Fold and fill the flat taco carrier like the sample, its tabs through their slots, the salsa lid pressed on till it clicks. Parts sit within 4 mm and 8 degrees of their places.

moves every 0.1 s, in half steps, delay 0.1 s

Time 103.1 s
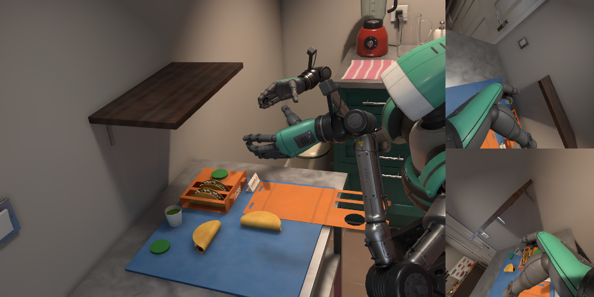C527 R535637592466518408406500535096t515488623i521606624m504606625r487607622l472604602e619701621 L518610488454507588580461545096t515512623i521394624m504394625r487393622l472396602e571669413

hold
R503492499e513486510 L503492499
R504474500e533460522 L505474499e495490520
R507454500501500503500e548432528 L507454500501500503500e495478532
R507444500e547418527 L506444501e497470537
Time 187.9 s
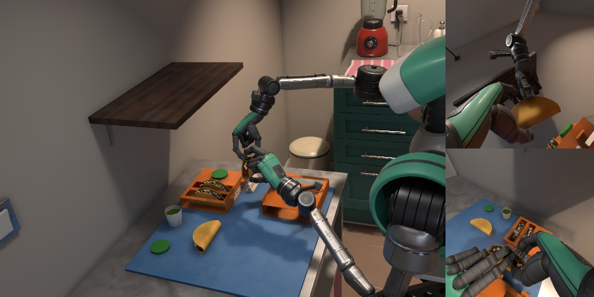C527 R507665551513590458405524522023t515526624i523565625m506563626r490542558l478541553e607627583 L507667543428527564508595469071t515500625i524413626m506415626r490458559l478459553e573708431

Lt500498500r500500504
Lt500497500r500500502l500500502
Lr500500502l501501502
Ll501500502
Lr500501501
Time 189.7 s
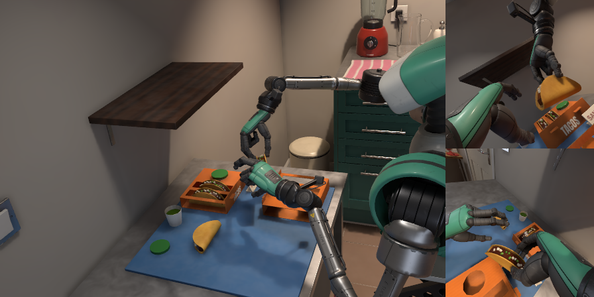C527 R516665551518593469403512480023t515526624i523565625m506563626r490542558l478541553e613633587 L501671526442558557545581463081t515501625i524406626m506406626r490460566l479461559e555701415

R527500493503462511500 L447518471491496464500
R530498492504462509500 L449520472491494464500
R531498490504462509500 L447520471490494462500e459472495
R530500492503462511500 L447520471490494462500e458472496
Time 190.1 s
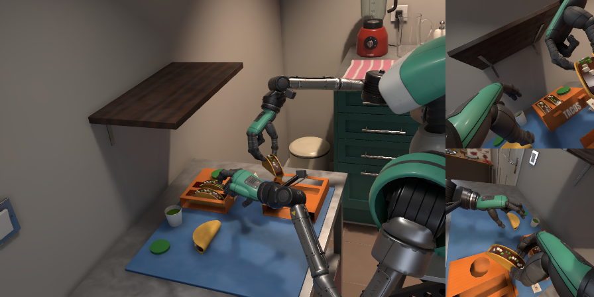C527 R522665550518595476411505455023t515526624i523565625m506563626r490542558l478541553e615635588 L491676520457574551565565460081t515501625i524406626m506406626r490460566l479461559e547697413

R530504492503460511500 L446518470491496464500
R527508493504460509500 L447522471491496464500
R530510492504462509500 L447520471492494463500
R533516491504462509500 L447522471492494463500
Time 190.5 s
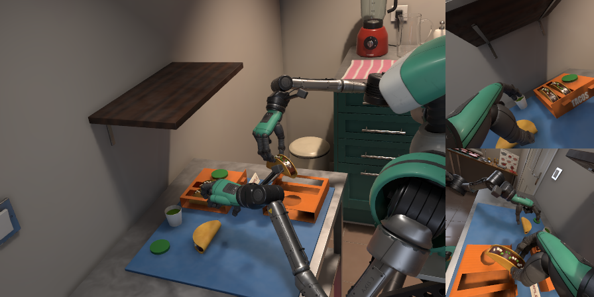C527 R528666549516597483426500432023t515526624i523565625m506563626r490542558l478541553e617637589 L481681514477586545580543459081t515501625i524406626m506406626r490460566l479461559e540692413

R538526490503462511500 L447522471491494464500
R537536492503462511500 L447522471491496464500
R535540492504464509500 L451520473491496467500
R529538494505466508500e512512503 L458518477494496471500
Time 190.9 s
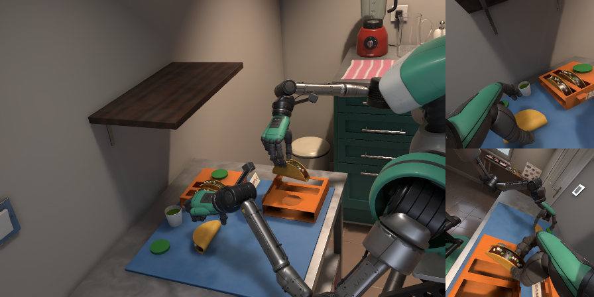C527 R534671548512599488444497417023t515526624i523565625m506563626r490542558l478541553e619641590 L472685508496592540589522460081t515501625i524406626m506406626r490460566l479461559e535688415

R522528494503476506500 L471512483496496479500
R512514495501488503500
L498500496
hold
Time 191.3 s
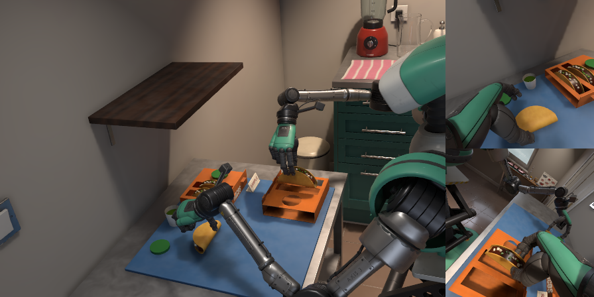C527 R538677547509599492459497409023t515526624i523565625m506563626r490542558l478541553e621643590 L466688505509592537592507461081t515501625i524406626m506406626r490460566l479461559e531685418

L500500500
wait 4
R500498500
hold
hold
R499510497507490500500
